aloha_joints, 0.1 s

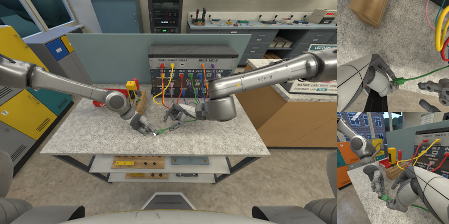R joints 93 63 -97 132 -141 22 -70, 433 1 998, -25 59 -77, 88 47 8, 20, tips 14 26 134, 16 76 135, 6 47 80, -11 43 71. L joints 92 63 -115 118 -63 31 -80, 423 64 941, -43 -80 -42, -38 -27 89, 0, tips 17 -38 134, 19 -60 135, 7 -49 68, -11 -46 61. Torso joints 716. Base. Head 0 48. Camera 135 1 1412, 67 0 -74, 0 -100 0
[1.611, 1.105, -2.010, 2.055, -1.091, 0.538, -1.397, 0.00, 0.017, -0.038, 0.134, 0.019, -0.060, 0.135, 0.007, -0.049, 0.068, -0.011, -0.046, 0.061, 1.617, 1.092, -1.689, 2.303, -2.459, 0.376, -1.224, 0.19, 0.014, 0.026, 0.134, 0.016, 0.076, 0.135, 0.006, 0.047, 0.080, -0.011, 0.043, 0.071, 0.716, 0.000, 0.000, 0.000, 0.001, 0.836]

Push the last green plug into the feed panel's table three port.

[1.468, 1.134, -1.906, 2.001, -0.891, 0.642, -1.590, 0.00, 0.018, -0.055, 0.127, 0.021, -0.044, 0.129, 0.007, -0.048, 0.068, -0.011, -0.046, 0.061, 1.582, 1.076, -1.676, 2.278, -2.457, 0.337, -1.275, 0.19, 0.014, 0.026, 0.134, 0.016, 0.076, 0.135, 0.006, 0.047, 0.081, -0.011, 0.043, 0.071, 0.716, 0.000, 0.000, 0.000, 0.001, 0.833]
